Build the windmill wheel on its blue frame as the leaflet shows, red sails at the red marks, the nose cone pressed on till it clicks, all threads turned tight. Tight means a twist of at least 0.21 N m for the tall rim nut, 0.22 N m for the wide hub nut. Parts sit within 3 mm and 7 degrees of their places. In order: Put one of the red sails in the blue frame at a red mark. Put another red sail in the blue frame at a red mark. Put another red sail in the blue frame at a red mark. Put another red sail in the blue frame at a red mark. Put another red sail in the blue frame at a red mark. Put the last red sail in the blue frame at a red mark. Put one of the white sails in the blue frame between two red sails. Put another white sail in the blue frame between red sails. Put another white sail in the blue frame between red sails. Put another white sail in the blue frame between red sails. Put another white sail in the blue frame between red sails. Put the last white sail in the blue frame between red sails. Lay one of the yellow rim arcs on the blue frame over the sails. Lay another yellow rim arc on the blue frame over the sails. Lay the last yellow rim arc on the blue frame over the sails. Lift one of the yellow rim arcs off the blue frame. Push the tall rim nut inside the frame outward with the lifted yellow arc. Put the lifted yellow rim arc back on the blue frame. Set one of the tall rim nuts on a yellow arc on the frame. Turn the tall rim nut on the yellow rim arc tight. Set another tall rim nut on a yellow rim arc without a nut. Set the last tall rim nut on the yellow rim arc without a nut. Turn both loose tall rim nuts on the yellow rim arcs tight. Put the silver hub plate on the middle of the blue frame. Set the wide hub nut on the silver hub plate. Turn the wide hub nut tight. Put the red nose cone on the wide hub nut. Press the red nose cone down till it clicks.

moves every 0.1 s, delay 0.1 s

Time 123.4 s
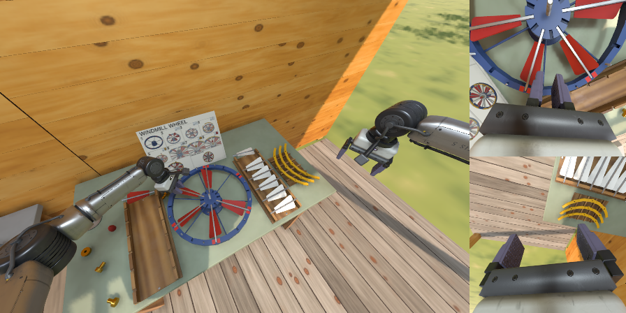C552 R602611327500600500422500563094e638552255 L438668332537593495487500401018e388608261 E497552

R505505498
hold
hold
hold
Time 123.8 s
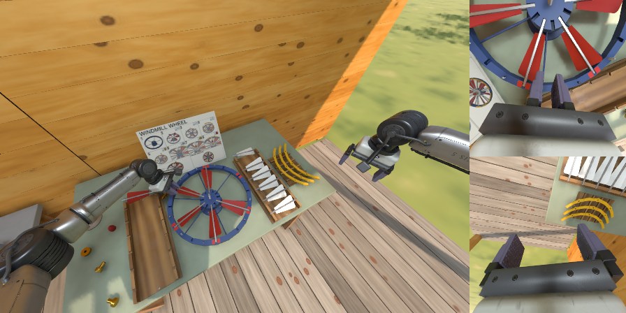C552 R605615326500600500423500564094e640555253 L434669332540591495489499401018e387609259 E497552

R500500500 B502501504
B511505514
B524511530
B538517545
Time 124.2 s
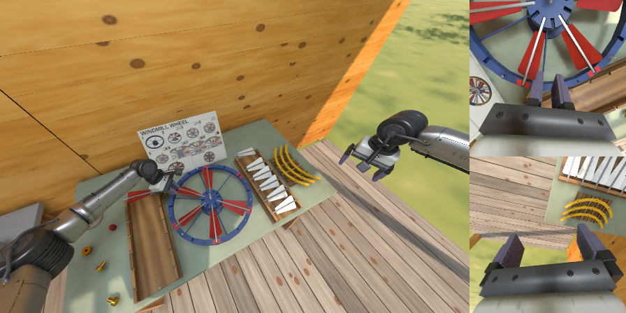C552 R606615325500600500423500564094e639555253 L434670332540591495489499401018e387609260 E497552

B549520558
B557521566
L500500501 B562520571
B563517571
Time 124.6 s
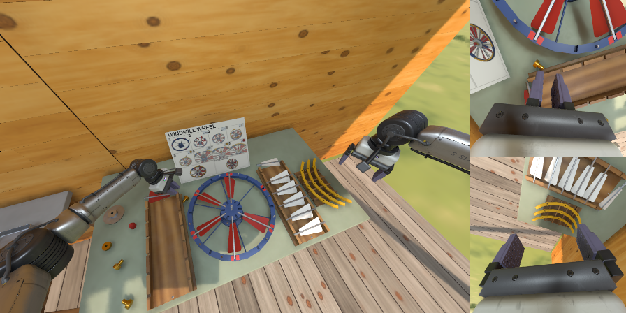C552 R605615326500600500423500564094e640555253 L434669332540591495489500401018e387609259 E497552

B559512567
B552508559
B542505548
B529502533
